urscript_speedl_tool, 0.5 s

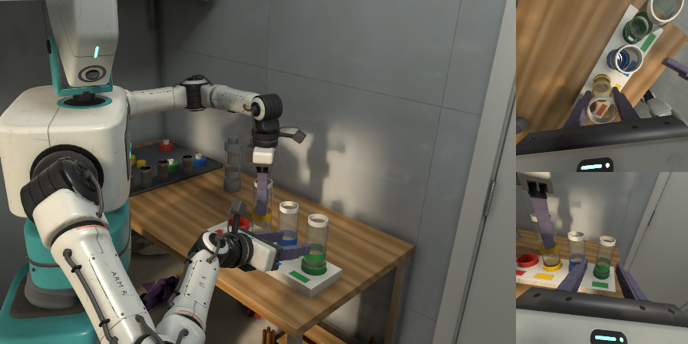R 96 567 960, 66 31 69, 72 0 -69, 68. L 32 564 1141, 0 100 0, -9 0 -100, 51. Camera 1547, 1 38 92, 100 -4 0

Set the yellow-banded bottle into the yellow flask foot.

speedl(in_tool([0.000, 0.000, 0.000, 0.00, 0.00, 0.00]), a=5) # right
rq_move(120) # right
speedl(in_tool([0.000, 0.000, 0.059, 0.00, 0.00, 0.00]), a=5) # left
rq_move(177) # left
